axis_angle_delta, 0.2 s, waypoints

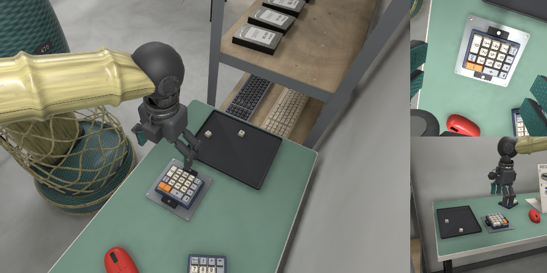R 716 -162 163, -1 0 -100, 99 -11 -1, 112. Camera 905 -425 658, -21 55 -81, 92 39 3

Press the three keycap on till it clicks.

done
